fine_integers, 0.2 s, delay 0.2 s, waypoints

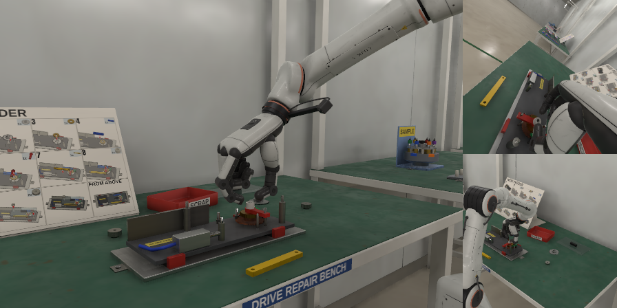R 426 437 66, 0 0 -100, -16 99 0, 13, tips 24 42 154, 25 91 157, 9 61 105, -14 57 94, -30 55 85. Camera -282 726 259, 94 -33 -12, -33 -94 0
42620,43686,6584,2520,-31279,-54,1264,2411,4235,15422,2471,9131,15658,901,6126,10520,-1365,5664,9379,-3031,5527,8461

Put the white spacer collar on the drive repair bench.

42593,43801,5431,2517,-31281,-58,1313,2406,4243,15421,2467,9117,15657,898,6140,10546,-1366,5663,9387,-2959,5548,8377
